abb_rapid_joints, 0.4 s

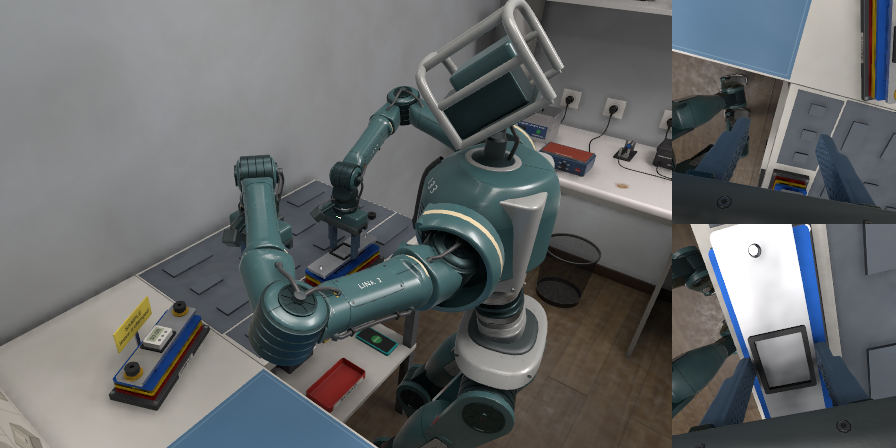R joints 98 31 -110 118 -91 72 10, 363 -85 80, -1 1 -100, 97 -24 -1, 58. L joints 114 67 -95 120 -73 100 -48, 366 278 250, 0 0 -100, 98 -22 0, 63. Torso joints 421. Base. Camera -73 918 849, 35 -77 -54, -91 -42 2
T_ROB_R: MoveAbsJ [98.4,30.7,-110.1,118.0,-90.6,72.3,10.2], vmax, fine, tool0;
T_ROB_R: g_MoveTo 57.5;
T_ROB_L: MoveAbsJ [113.9,66.9,-94.6,120.1,-73.0,100.1,-48.1], vmax, fine, tool0;
T_ROB_L: g_MoveTo 63.4;
Set_torso [420.6];
Set_base [0.0,0.0,0.0];

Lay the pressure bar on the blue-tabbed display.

T_ROB_R: MoveAbsJ [97.9,30.6,-110.4,117.8,-91.3,72.0,10.3], vmax, fine, tool0;
T_ROB_R: g_MoveTo 49.0;
